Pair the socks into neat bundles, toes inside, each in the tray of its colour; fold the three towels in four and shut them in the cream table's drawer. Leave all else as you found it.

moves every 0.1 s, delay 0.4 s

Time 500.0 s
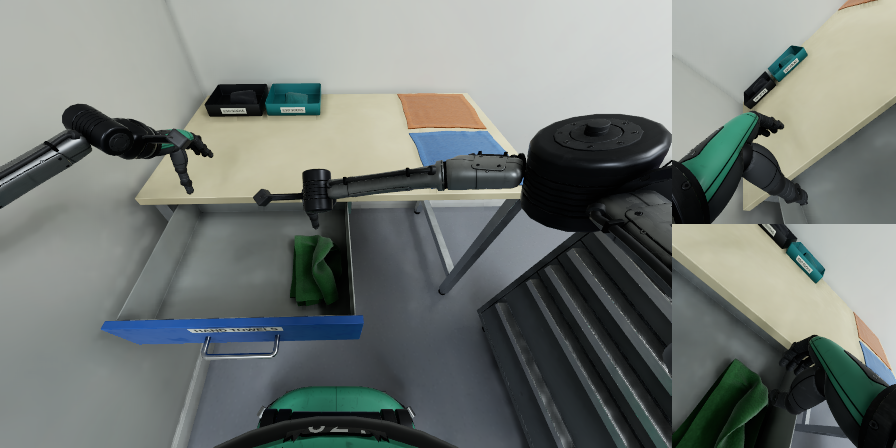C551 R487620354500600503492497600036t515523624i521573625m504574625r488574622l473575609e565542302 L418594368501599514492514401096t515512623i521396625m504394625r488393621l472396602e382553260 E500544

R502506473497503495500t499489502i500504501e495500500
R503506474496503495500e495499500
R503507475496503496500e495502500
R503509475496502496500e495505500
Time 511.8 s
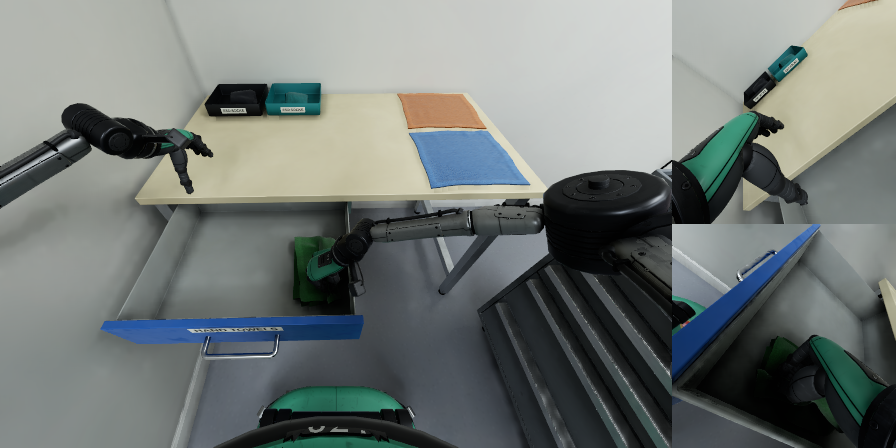C551 R494651321512599500401512499000t515537625i522551626m503551626r487548622l472549609e577555297 L418594368501599514492514401096t515512623i521396625m504394625r488393621l472396602e382553259 E500544

R500499500
R500497500500500501500
R499494501
R499491501500500502500
R499488502
R499485502500500502500
R498483503500500502500
R498483503500500503500e505492500
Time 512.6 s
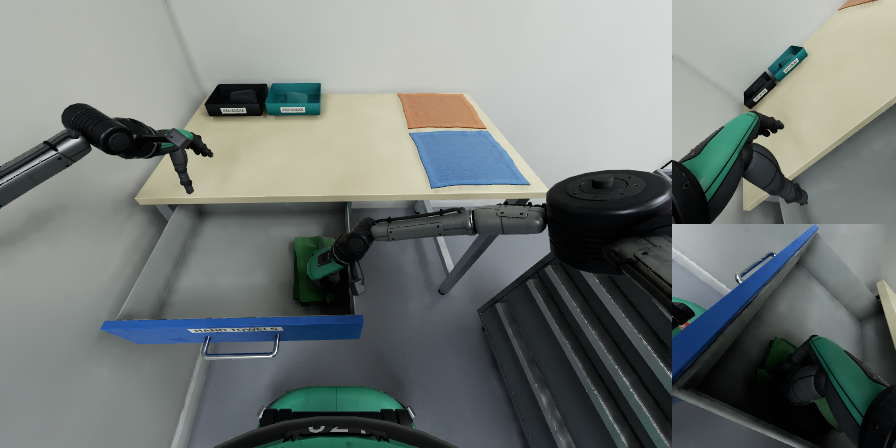C551 R494650321511599500401511499000t515537625i522552626m503551626r487548622l472549609e577554296 L418594368501599514492514401096t515512623i521396625m504394625r488393621l472396602e382553259 E500544

R498483503499500503500e505492500
R498483503
R498483503500500502500
R498483503500500502500
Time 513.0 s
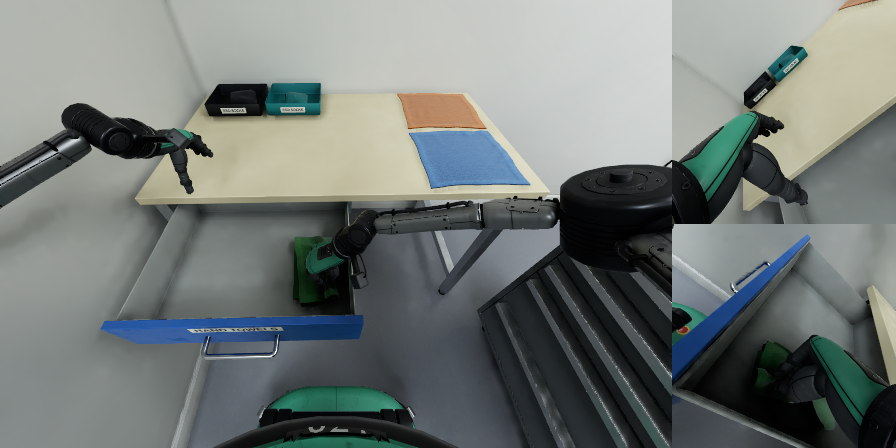C551 R493644322508600500400508499000t515537625i522552626m503551626r487547622l472549609e580552296 L418594368501599514492514401096t515512623i521396625m504394625r488393621l472396602e382553259 E500544

R498483504500500503500
R497482505
R498483504500500502500
R497484504500500502500
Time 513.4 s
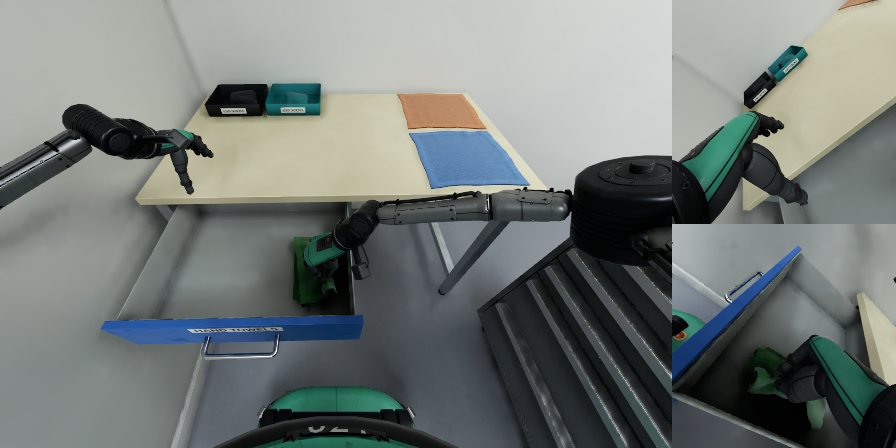C551 R492637323505600500400505499000t515537625i522552626m503551626r487547622l472549609e582550296 L418594368501599514492514401096t515512623i521396625m504394625r488393621l472396602e382553259 E500544

R498487503500500502500
R498490503
R499493502500500501500
hold
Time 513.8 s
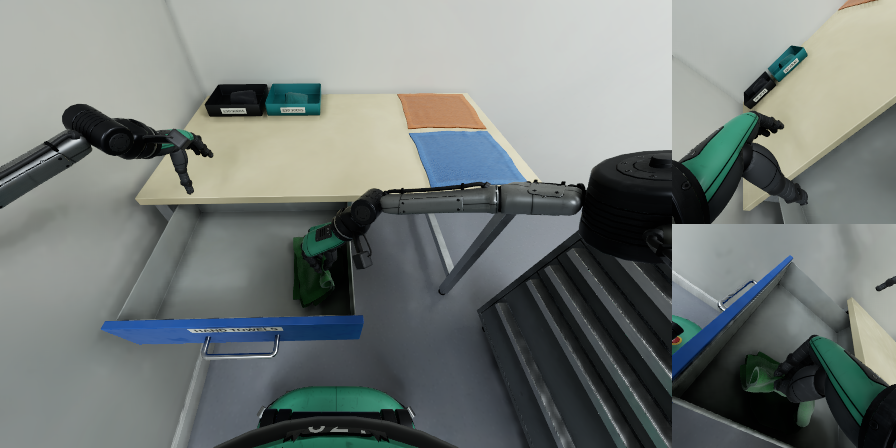C551 R491631325502600500400502499000t515537625i522552626m503551626r487547622l472549609e583548296 L418594368501599514492514401096t515512623i521396625m504394625r488393621l472396602e382553260 E500544

hold
hold
R500499500
hold
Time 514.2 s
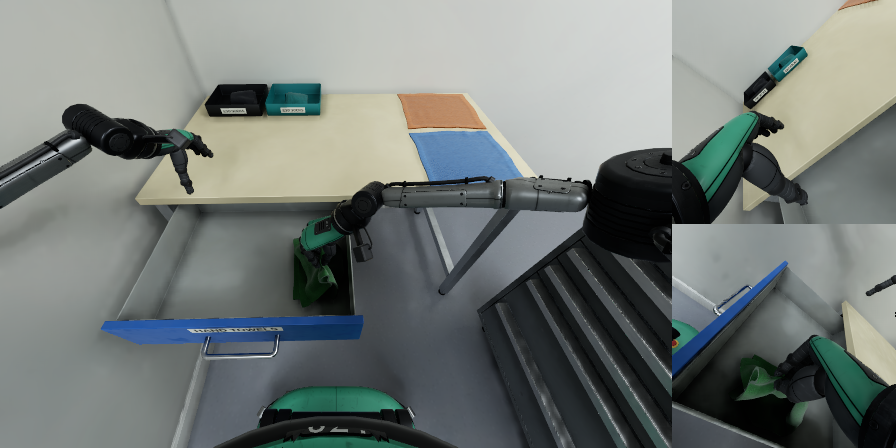C551 R490627326500600500400500499000t515537625i522552626m503551626r487547622l472549609e584547296 L418594368501599514492514401096t515512623i521396625m504394625r488393621l472396602e382553260 E500544

hold
R499496501
R498491503500500501500
R497485506e499492502
R496480509
R495475511500500501500
R494472511500500502500
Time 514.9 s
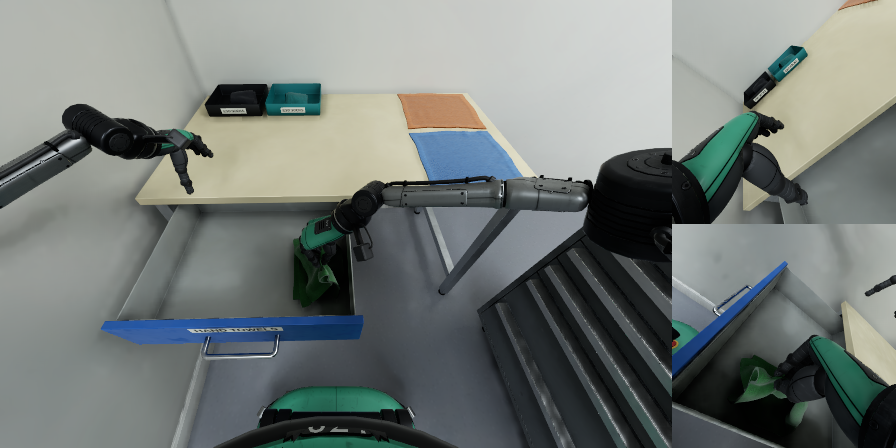C551 R490626326500600500400500499000t515537625i522552626m503551626r487547622l472549609e584547296 L418594368501599514492514401096t515512623i521396625m504394625r488393621l472396602e382553260 E500544

R495470511500500502500
R495469510500500502500
R495469510e498487502
R495470510500500502500e498486502
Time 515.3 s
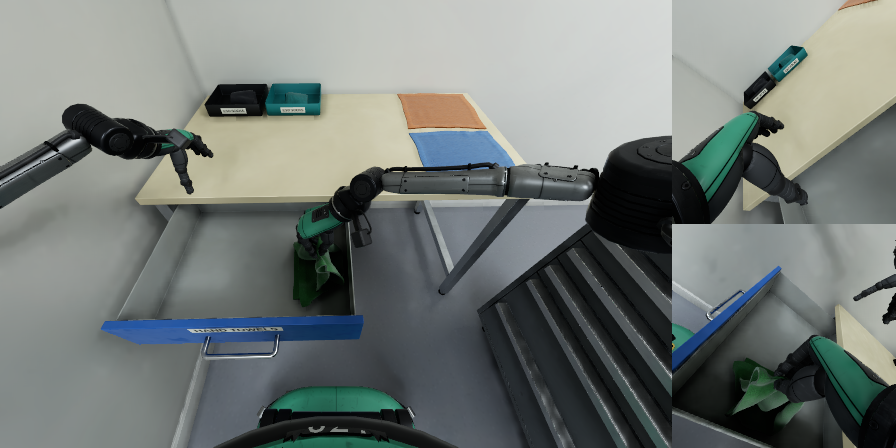C551 R489619329499600500400499499000t515537625i522552626m503551626r487547622l472549609e584543297 L418594368501599514492514401096t515512623i521396625m504394625r488393621l472396602e382553260 E500544

R496470510500500502500
R496470509500501502500
R497469508500501503500
R497468508500501504500
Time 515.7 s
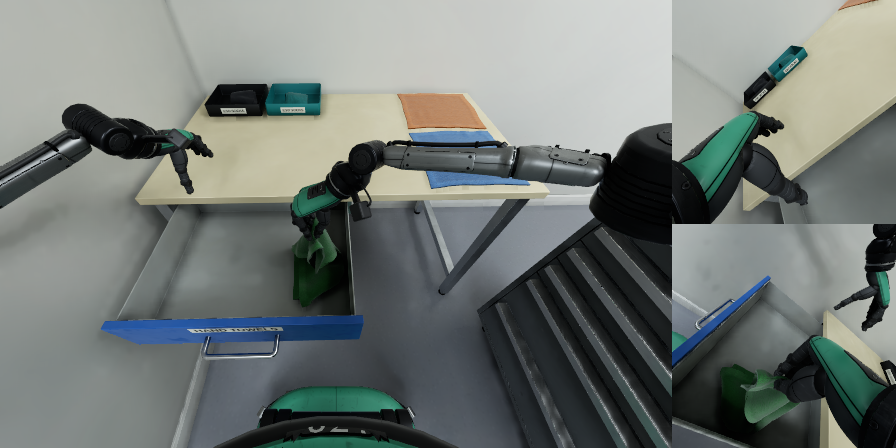C551 R486607334496600500400496499000t515537625i522552626m503551626r487547622l472549609e584540297 L418594368501599514492514401096t515512623i521396625m504394625r488393621l472396602e382553260 E500544

R498469508500501504500
R497469509500501503500
R497469508500501503500e498489501
R497468507500501504500e500488500
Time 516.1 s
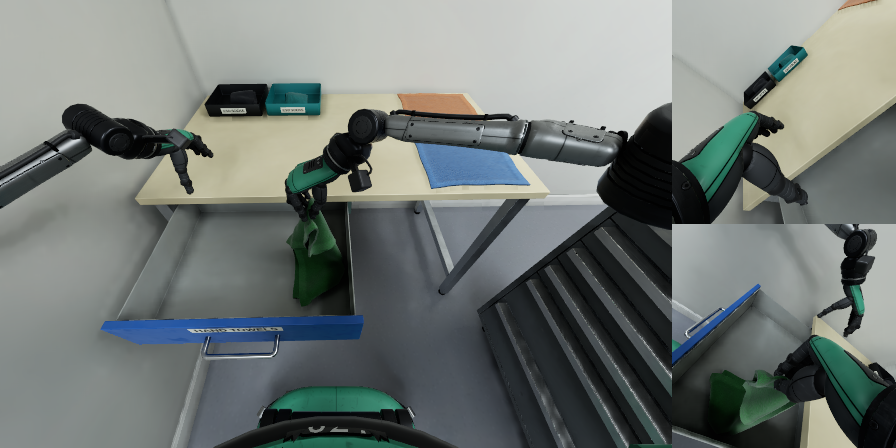C551 R485595337493600500400493500000t515537625i522552626m503551626r487547622l472549609e583536298 L418594368501599514492514401096t515512623i521396625m504394625r488393621l472396602e382553259 E500544

R499468507500501504500
R500469507500501504500
R500469507500501504500
R501469506501502504500
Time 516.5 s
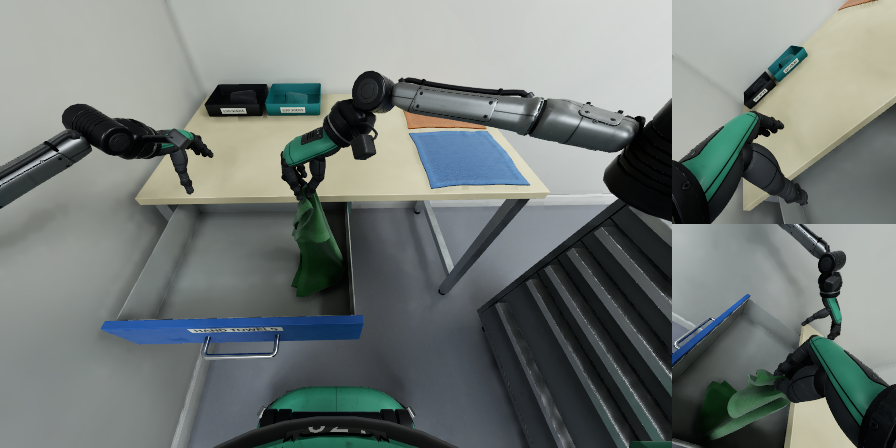C551 R483583341488599500401488501000t515537625i522552626m503551626r487547622l472549609e583533298 L418594368501599514492514401096t515512623i521396625m504394625r488393621l472396602e382553259 E500544

R501468506501502505500e503490498
R502468505500502505500
R503468506500501505500
R503469505500501505500
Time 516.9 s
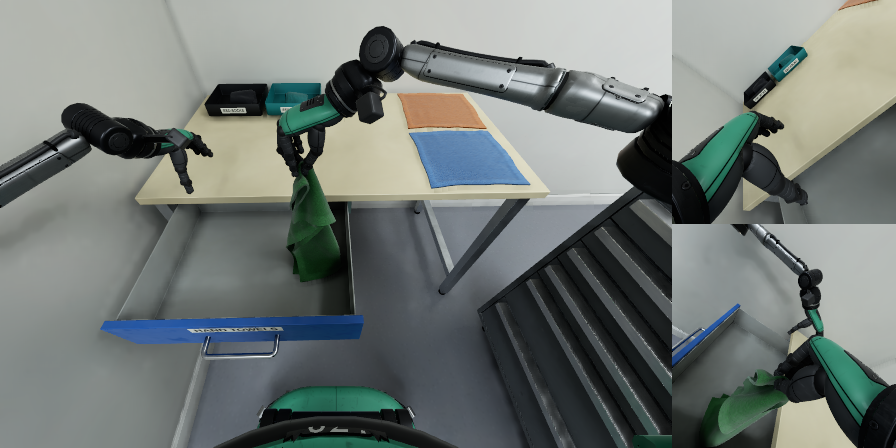C551 R483570343483598500402483503000t515537625i522552626m503551626r487547622l472549609e584529298 L418594368501599514492514401096t515512623i521396625m504394625r488393621l472396602e382553259 E500544

R503469505501501506500
R504469505500502506500
R504471504500502505500e504491497
R504474503500501504500
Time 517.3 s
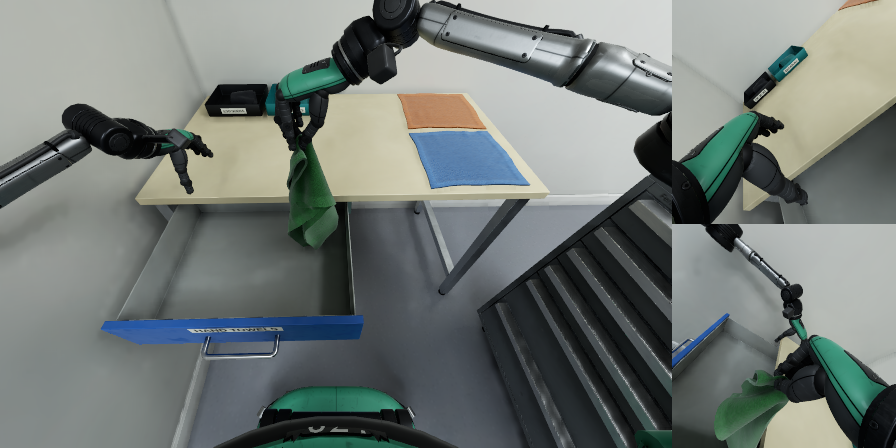C551 R483558346476597501403476505000t515538625i522552626m503551626r487547622l472549609e585526297 L418594368501599514492514401096t515512623i521396625m504394625r488393621l472396602e382553260 E500544

R503481502501501503500
R503486502
R502493501
hold
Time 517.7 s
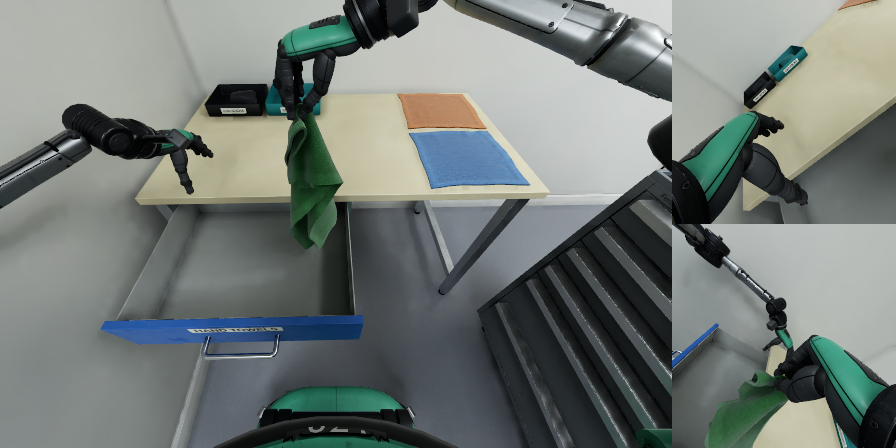C551 R484545348469595502405469507000t515538625i522552626m503551626r487547622l472549609e586524296 L418594368501599514492514401096t515512623i521396625m504394625r488393621l472396602e382553259 E500544

hold
hold
hold
hold
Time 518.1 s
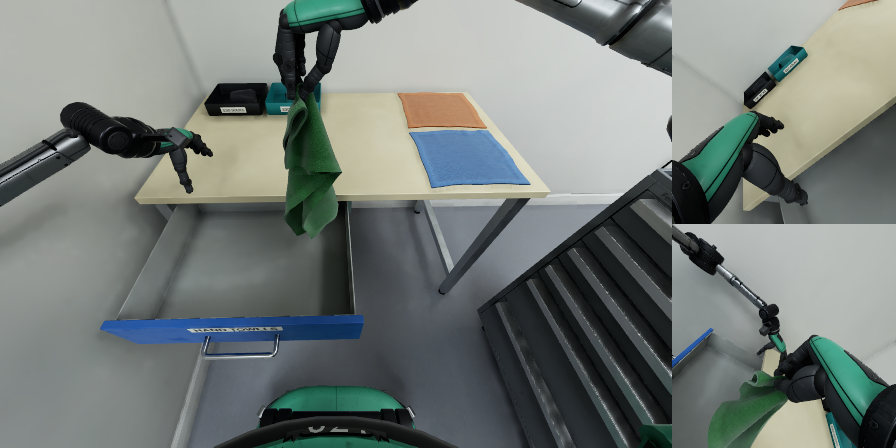C551 R486539349466594503406466508000t515538625i522552626m503551626r487547622l472549609e586522295 L418594368501599514492514401096t515512623i521396625m504394625r488393621l472396602e382553259 E500544

hold
hold
hold
hold
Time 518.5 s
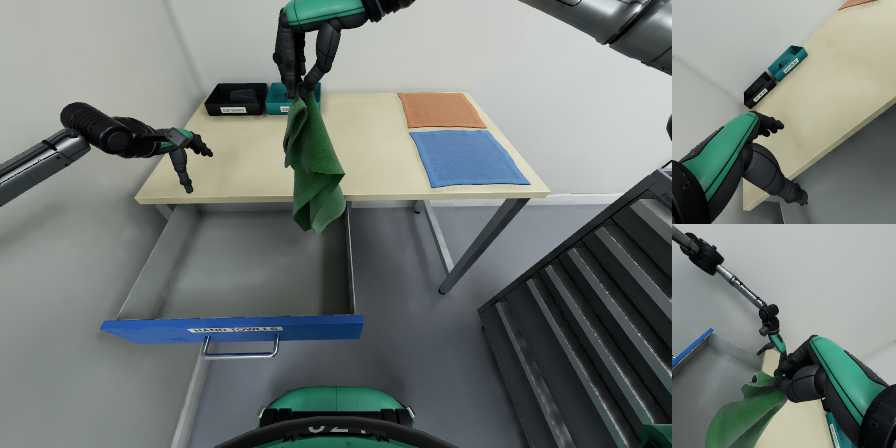C551 R486539349466594503406466507000t515538625i522552626m503551626r487547622l472549609e586522295 L418594368501599514492514401096t515512623i521396625m504394625r488393621l472396602e382553259 E500544

hold
hold
hold
hold
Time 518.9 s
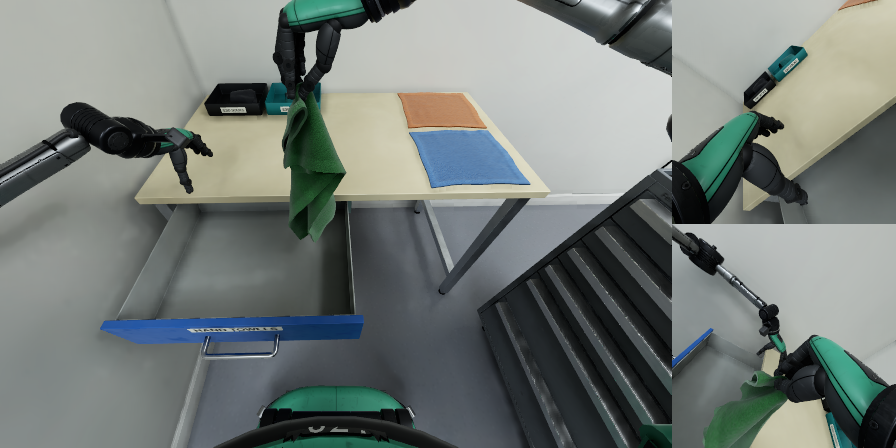C551 R485539349466594503406466507000t515538625i522552626m503551626r487547622l472549609e586522296 L418594368501599514492514401096t515512623i521396625m504394625r488393621l472396602e382553259 E500544

Le503509499
Le506516499
L500501499e508521499
Le508521499
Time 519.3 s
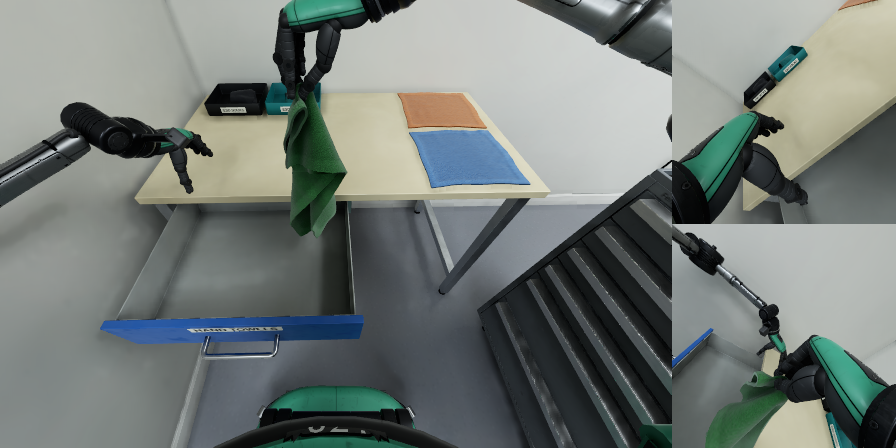C551 R485539349466594503406466507000t515538625i522552626m503551626r487547622l472549609e586522296 L418594368501599514492514401096t515512623i521396625m504394625r488393621l472396602e382553259 E500544

Le510522499
L500499499500499499500t500490502i500505501m500506501r500505500l500503502e509519499
L502497496500499497500t500484502i500510501m500511501r500510500l500507504e504510497
L504495493499499494500t500484501i500511500m500513500r500512500l500509504
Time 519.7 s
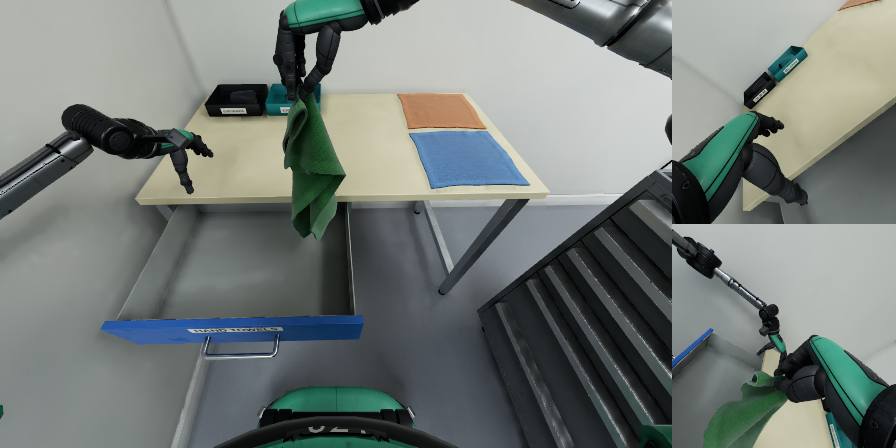C551 R485539349466594503406466507000t515538625i522552626m503551626r487547622l472549609e586522296 L418594368501599514492514401096t515512623i521396625m504394625r488393621l472396602e384558259 E500544

L506491490499499491500t500488500m500511500r500512500l500509504
L508490486498499488500t500490500i500507499m500511500r500512500l500508503
L511487484498499485500i500511500m499512500r500512500l500509502
L512487483498498483500t500494500i500501500m499500500r500505500l500506502
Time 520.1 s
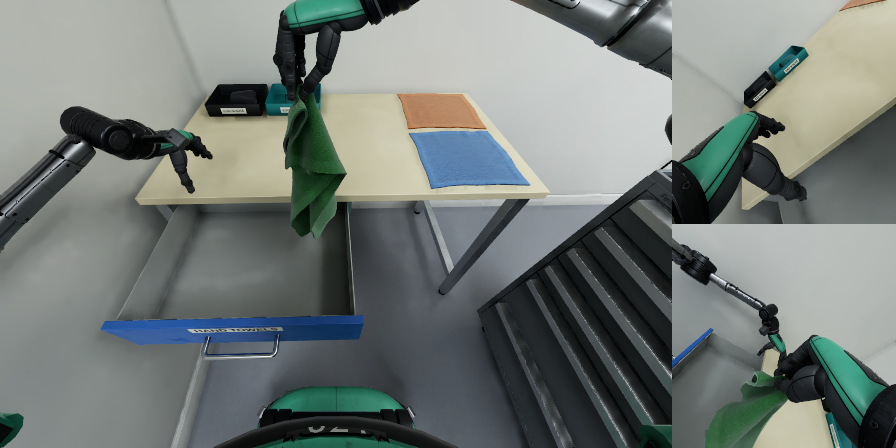C551 R485539349466594503406466508000t515538625i522552626m503551626r487547622l472549609e586522296 L418594367503599514493514401089t515504624i521401626m504399626r488398622l472399604e387565259 E500544

L512487482498498482500t500483498i500506500m500501499r500503500l500504501
L512488482498498482500t500498500i500503500m500504500r500503500l500504500
L512489483498498482500t500501500m500505500r500504500
L512490483498498482500i500504500m500505500l500503500
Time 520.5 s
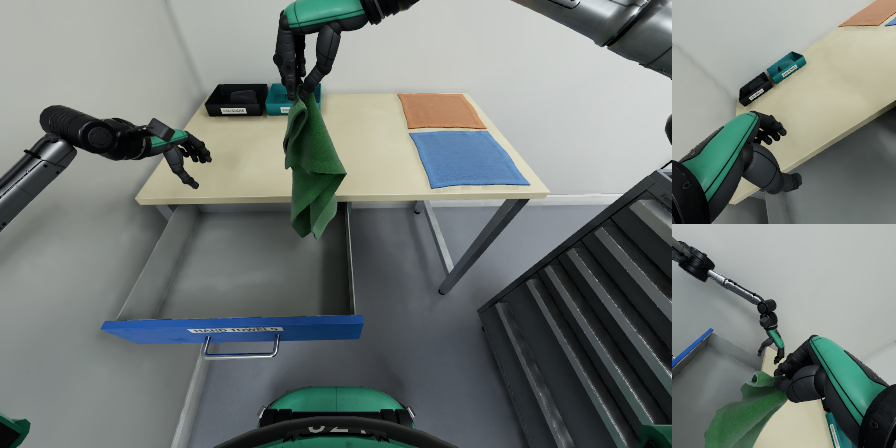C551 R485539349466594503406466507000t515538625i522552626m503551626r487547622l472549609e586522296 L422590362518598512496513401061t515490625i521413625m504414626r488414621l472410609e385564255 E500544

L512491484498499482500t500493499i500504500m500501500
L511492484498499482500t500501500i500501500m500501500
L512493484498499482500i500501500m500501500
L512493484499499482500
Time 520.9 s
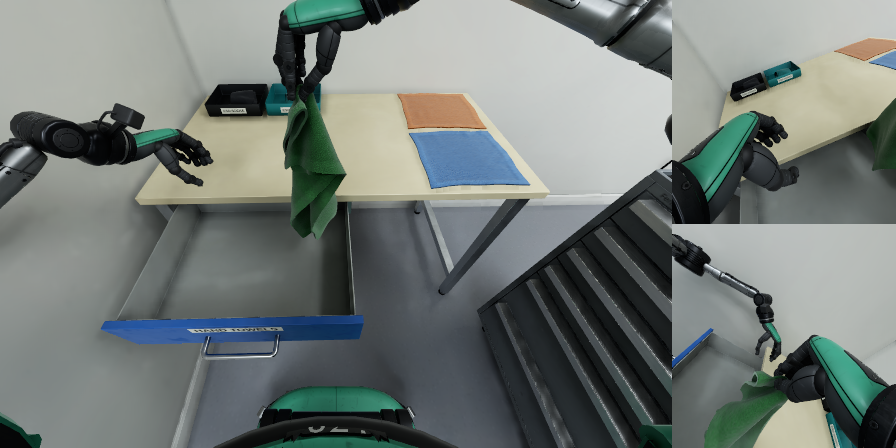C551 R485539349466594503406466507000t515538625i522552626m503551626r487547622l472549609e586522296 L428585355541591511502511401050t515483624i521418626m504418625r488418622l472417609e382563248 E500544

L512493485499500482500
L512494485499500482500
L512495485499500482500
L513496485500500482500
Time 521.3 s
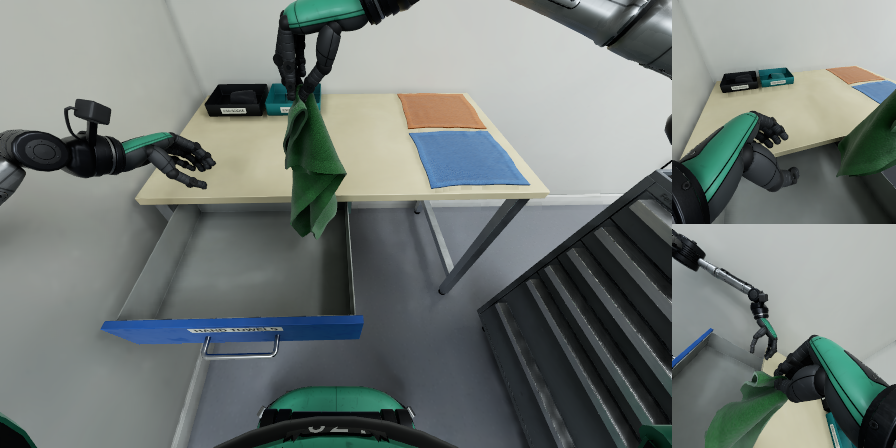C551 R485539349466594503406466507000t515538625i522552626m503551626r487547622l472549609e586522296 L434581349562578509506507400048t515484624i521421626m504420625r488420622l472418610e380563241 E500544

L513496486500500482500
L512496487499500483500
L511497488499500485500
L509498490500500487500
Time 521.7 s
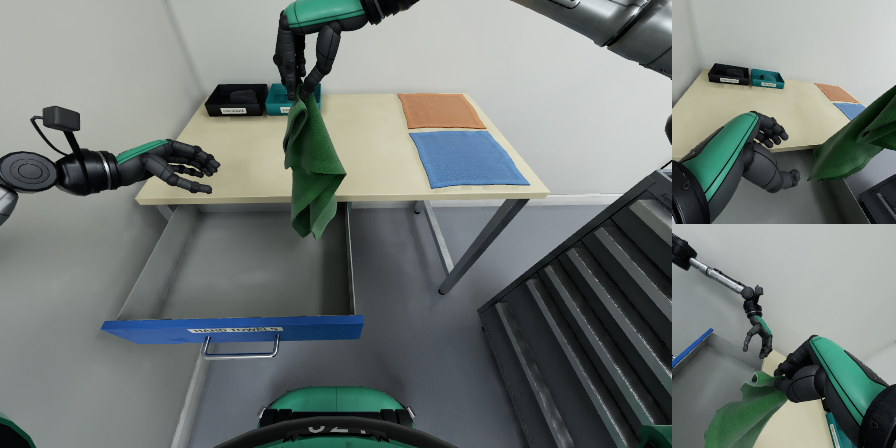C551 R485539349466594503406466507000t515538625i522552626m503551626r487547622l472549609e586522296 L440578343579561509508504400050t515486624i521421626m504420625r488420622l472418610e382568234 E500544

L507499493500500490500
L505499495500500493500
hold
hold
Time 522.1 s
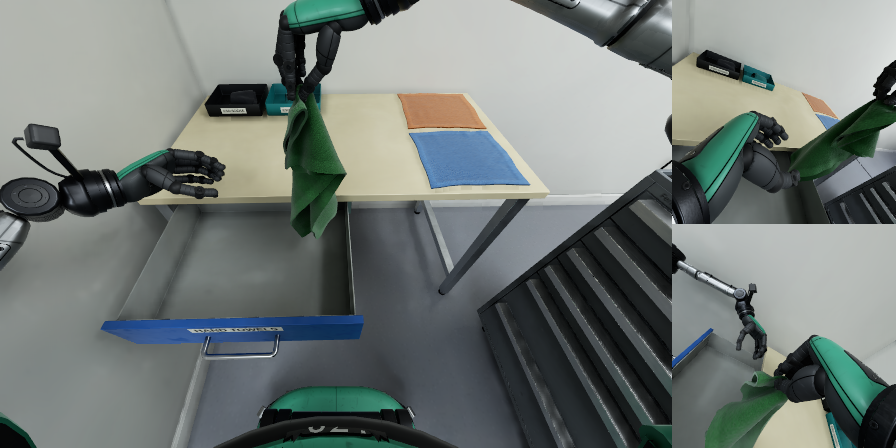C551 R485539349466594503406466507000t515538625i522552626m503551626r487547622l472549609e586522296 L445575338591541509509501400050t515486624i521421626m504420625r488420622l472418610e387576228 E500544

hold
L502498501t500496500i500505500m500504500r500504500l500503500
L505496502t500495500m500505500r500505500l500504500
L508493503500501500500t500499500i500501500m500501500r500505500l500504500
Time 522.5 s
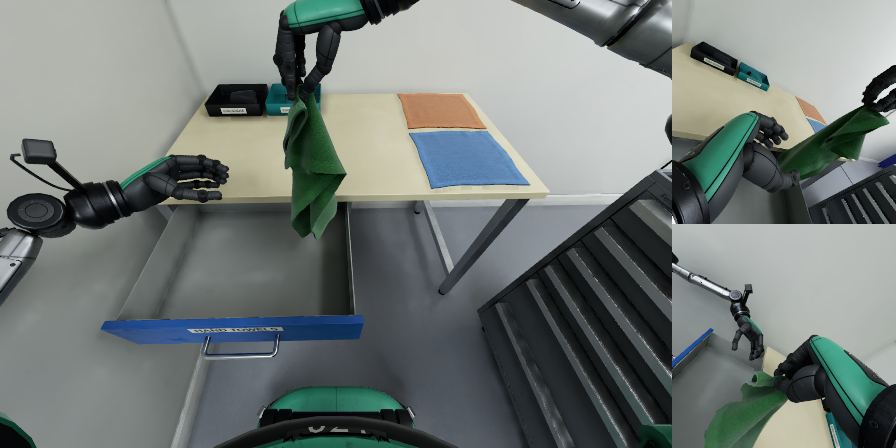C551 R485539349466594503406466507000t515538625i522552626m503551626r487547622l472549609e586522296 L447575336595531509510500400050t515486624i521421626m504420625r488420622l472418610e390580225 E500544

L510491504t500490499i500505499m500502500l500503500e494493509
L512489505t500499500i500501500l500501500
L514488506500501500500t500493499i500505499m500503499l501501500
L515489506t500503500i500498500m500501500
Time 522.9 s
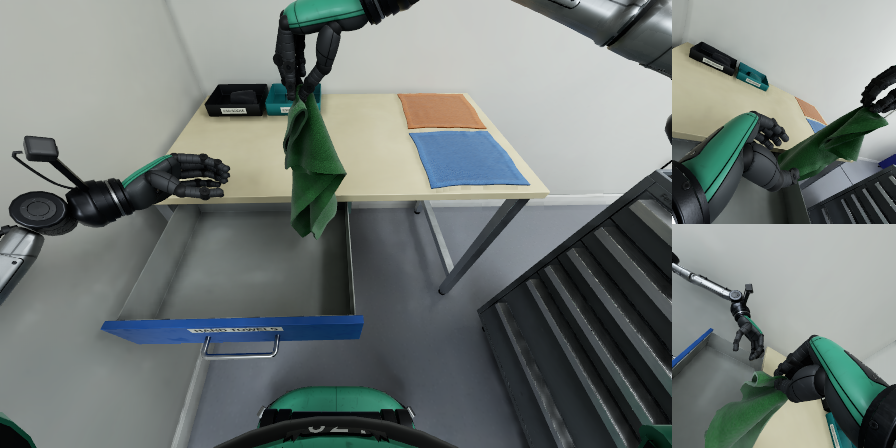C551 R485539349466594503406466507000t515538625i522552626m503551626r487547622l472549609e586522296 L448574336595531509510500400043t515482624i521425626m504424625r488423622l472421610e390580226 E500544

L516490505500501500500
L516492505
L516492505500501500500
L516494505
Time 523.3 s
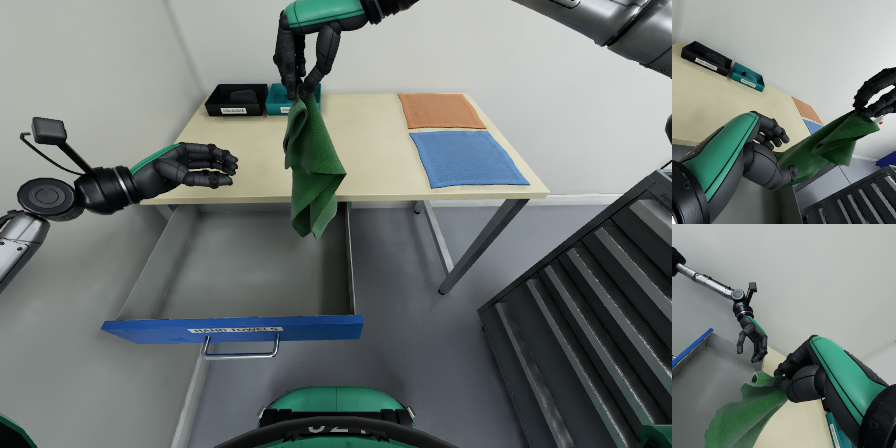C551 R485539349466594503406466507000t515538625i522552626m503551626r487547622l472549609e586522296 L453570338595531507508500400036t515478624i521428625m504426625r488425622l472423610e387577230 E500544

L517495505500501500500
L517498505
L517499505
L517500505
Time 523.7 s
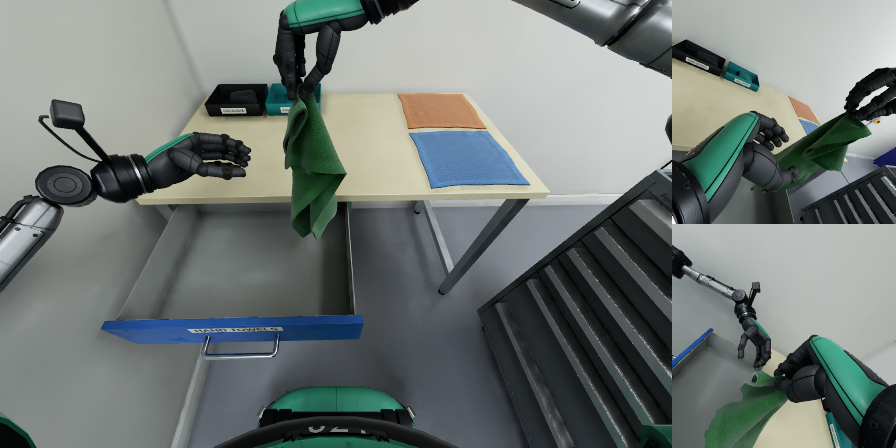C551 R485539349466594503406466507000t515538625i522552626m503551626r487547622l472549609e586522296 L460567340595531506507500400040t515481624i521425625m504425625r488425622l473423610e387576236 E500544

L518500505
L518501504
L518501502
L518501501
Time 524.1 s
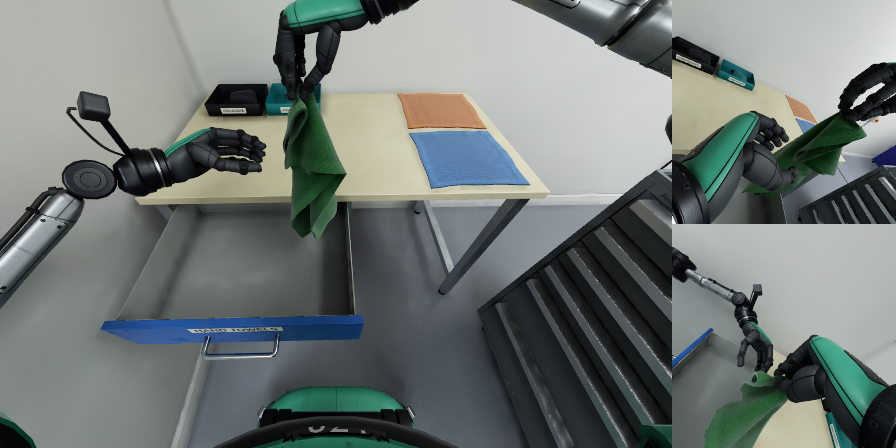C551 R485539349466594503406466507000t515538625i522552626m503551626r487547622l472549609e586522296 L466566342595531506506500400040t515481624i521425625m504425625r488425622l473423610e388576241 E500544

L518502500
L516503500
L514502500
L511501500
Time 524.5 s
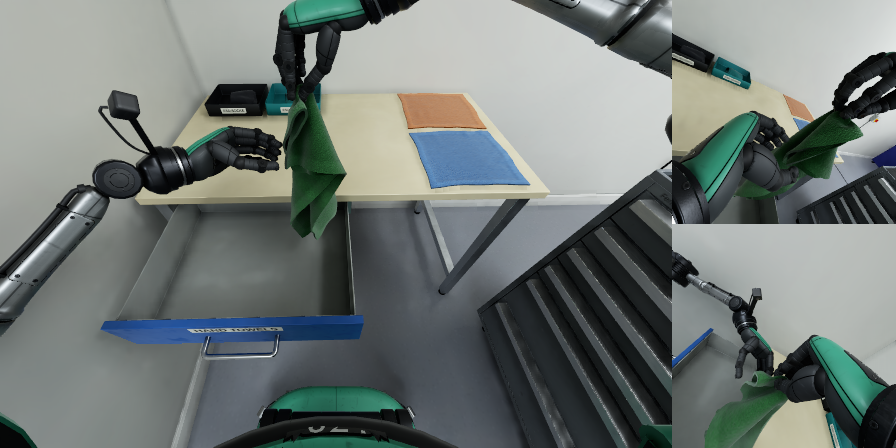C551 R485539349466594503406466507000t515538625i522552626m503551626r487547622l472549609e586522296 L473567344595531506506500400040t515481624i521425625m504425625r488425622l473423610e390578245 E500544

L508502499
hold
hold
hold
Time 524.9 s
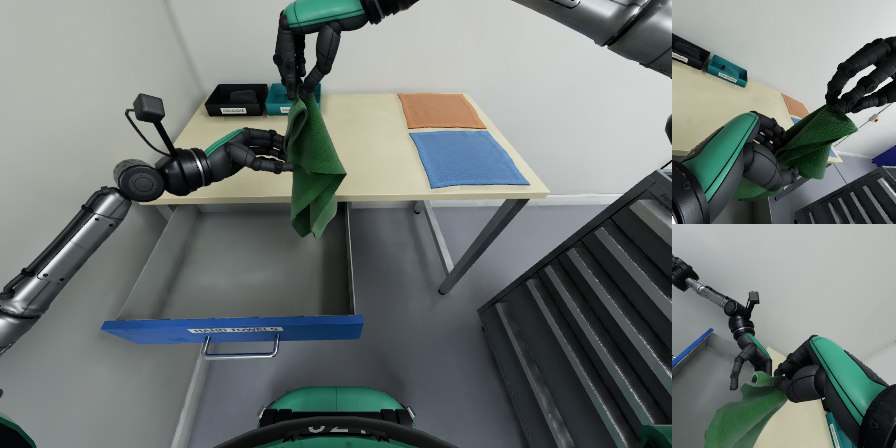C551 R485539349466594503406466507000t515538625i522552626m503551626r487547622l472549609e586522296 L480568344595531506506500400040t515481624i521425625m504425625r488425622l473423610e393580248 E500544

hold
hold
hold
hold
